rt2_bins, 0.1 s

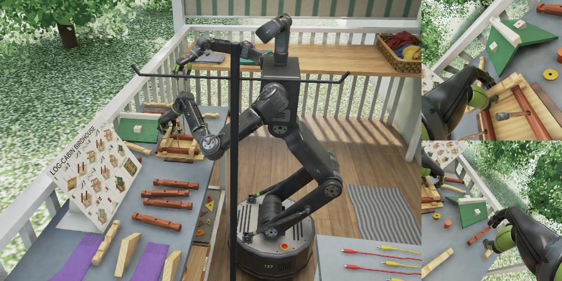R 550 -219 234, 19 15 -97, 81 54 24, 36, tips 15 21 125, 24 72 125, 7 73 125, -10 41 66, -21 39 60. L 543 123 81, 0 0 -100, -100 0 0, 18, tips 16 -31 124, 23 -64 125, 6 -64 125, -10 -43 56, -22 -42 51. Base. Camera 60 1535 942, 16 -83 -53, -98 -17 -3

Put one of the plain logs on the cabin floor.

0 128 128 128 128 128 128 158 128 128 128 128 128 128 128 128 128 128 128 128 128 128 128 128 128 128 128 128 128 247 128 128 128 128 128 128 128 128 128 128 128 128 128 128 128 128 128 128
